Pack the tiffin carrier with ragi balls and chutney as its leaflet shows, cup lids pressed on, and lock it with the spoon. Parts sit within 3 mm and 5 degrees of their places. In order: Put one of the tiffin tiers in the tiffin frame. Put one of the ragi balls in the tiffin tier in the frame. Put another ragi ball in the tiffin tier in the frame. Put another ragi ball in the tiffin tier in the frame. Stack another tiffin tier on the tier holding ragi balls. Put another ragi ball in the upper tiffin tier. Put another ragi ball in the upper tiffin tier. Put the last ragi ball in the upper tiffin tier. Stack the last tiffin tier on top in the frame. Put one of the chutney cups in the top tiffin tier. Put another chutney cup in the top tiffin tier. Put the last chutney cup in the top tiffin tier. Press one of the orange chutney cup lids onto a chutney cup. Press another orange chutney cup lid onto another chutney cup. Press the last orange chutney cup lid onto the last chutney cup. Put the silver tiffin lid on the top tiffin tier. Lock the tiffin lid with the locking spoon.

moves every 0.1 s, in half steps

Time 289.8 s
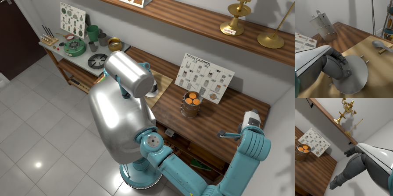C556 R587663318515597521555474580096t515488623i521606624m504606625e547682253 L495813478485596478419500558020t515472624i521438625m504438625e432733473

Lt501481494i499512496
Lt501480494i499513496m501508497
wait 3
L504468498500498500500
L510434494500492500500
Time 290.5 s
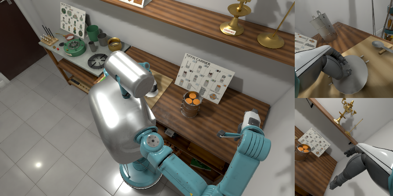C556 R587663318515597521555474580096t515488623i521606624m504606625e548682253 L495811477485596478418500558019t515472624i520439625m505438625e430732474

L525416484501482498500
L540416475500470500500
L548418468500464500500e474454522
L551420467498462499500
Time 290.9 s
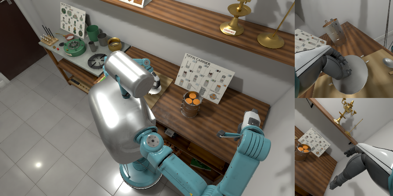C556 R587663318515597521555474580096t515488623i521606624m504606625e547682253 L502793473489597477409499542019t515472624i520439625m505438625e423723478

L552422465498460499500
L552424465498458499500
L553424464498460499500
L553426464498460499500
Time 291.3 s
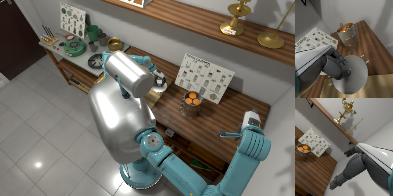C556 R587663318515597521555474580096t515488623i521606624m504606625e547682253 L514777466496597475401500514019t515472624i520439625m505438625e422716482

L554430466498460499500
L552436465498458499500
L553444464498460499500
L553450464500460500500
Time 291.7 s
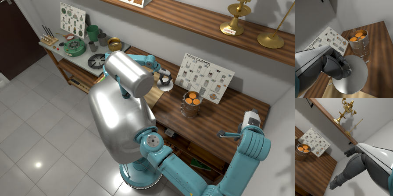C556 R587663318515597521555474580096t515488623i521606624m504606625e548682253 L525764458504597474401500485019t515472624i520439625m505438625e428720481

L554456466500460500500
L554460466498458499500
L552468465498458499500
L553474464500460500500
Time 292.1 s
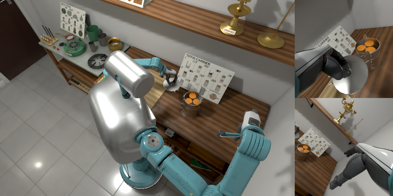C556 R587663318515597521555474580096t515488623i521606624m504606625e548682253 L536756451511596476410500457019t515472624i520439625m505438625e443731476

L553482464500460500500
L553488464500460500500
L553494464500460500500
L553500464500462500500
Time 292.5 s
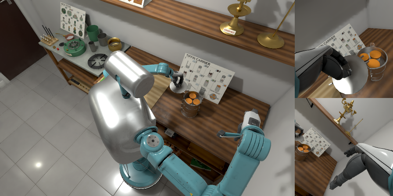C556 R587663318515597521555474580096t515488623i521606624m504606625e548682253 L548753444518596480426500433019t515472624i520439625m505438625e462738466

L553506464500462500500
L553510464501460498500
L553512464503460499500
L551512463502460501500
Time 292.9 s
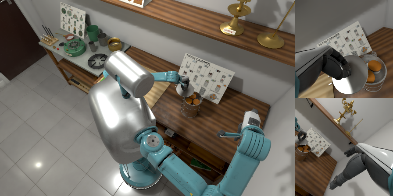C556 R587663318515597521555474580096t515488623i521606624m504606625e548682253 L559755436522597487448500414019t515472624i520439625m505438625e478741453

L553510464500462500500
L552512465500462500500
L548512468500464500500
L539510472501470498500
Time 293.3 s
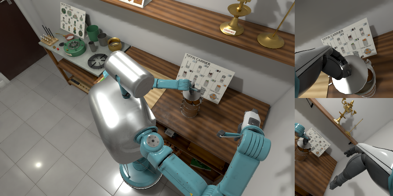C556 R587663318515597521555474580096t515488623i521606624m504606625e548682253 L570757429525597493474500403019t515472624i520439625m505438625e491739438

L523504483501482498500
hold
L500500500
hold
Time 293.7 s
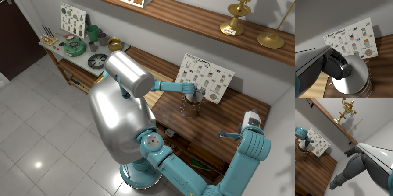C556 R587663318515597521555474580096t515488623i521606624m504606625e547682253 L573758427526597496482500402019t515472624i520439625m505438625e494737434

hold
hold
hold
hold
L499508502
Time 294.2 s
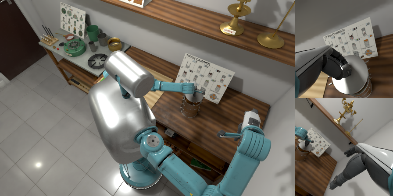C556 R587663318515597521555474580096t515488623i521606624m504606625e547682253 L573758427526597496482500402019t515472624i520439625m505438625e494738434

L499516502
L499524502
L500524500e493504505
L500524500
